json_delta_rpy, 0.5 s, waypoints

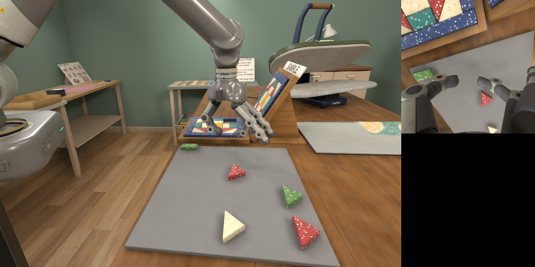R 637 15 70, 2 -1 -100, 70 -71 2, 37, tips 0 -31 158, 30 124 157, 0 29 160, -30 124 157. Base. Camera 365 -609 340, 26 89 -36, 95 -30 -4

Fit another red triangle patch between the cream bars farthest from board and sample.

{"arm": {"position": {"x": -4.9, "y": -22.6, "z": -5.3}, "rotation": {"roll": -0.1, "pitch": 0.0, "yaw": 32.4}, "thumb": {"thumb_x": 0.0, "thumb_y": 0.4, "thumb_z": 0.4}, "index": {"index_x": 0.0, "index_y": 0.3, "index_z": -0.3}, "middle": {"middle_x": 0.0, "middle_y": 0.1, "middle_z": -0.1}, "ring": {"ring_x": 0.0, "ring_y": 0.3, "ring_z": -0.3}}, "base": {"forward": 0.2, "left": 0.0, "turn_left": 0.0}}
